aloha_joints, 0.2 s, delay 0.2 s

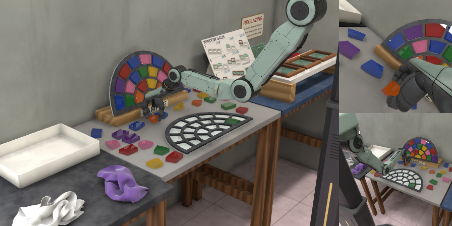R joints 5 26 69 1 -58 -1, 759 -40 35, 0 0 -100, 100 -7 0, 43, tips 20 24 148, 31 86 150, 8 87 150, -13 49 76. Torso joints 705. Base. Camera -404 1702 927, 48 -78 -39, -85 -53 1
[0.091, 0.457, 1.203, 0.014, -1.014, -0.020, 0.37, 0.020, 0.024, 0.148, 0.031, 0.086, 0.150, 0.008, 0.087, 0.150, -0.013, 0.049, 0.076, 0.705, 0.000, 0.000, 0.000]

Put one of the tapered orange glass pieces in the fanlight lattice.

[0.048, 0.412, 1.375, -0.113, -1.147, 0.186, 0.25, 0.021, 0.036, 0.146, 0.030, 0.079, 0.149, 0.008, 0.081, 0.148, -0.013, 0.050, 0.071, 0.705, 0.000, 0.000, 0.000]
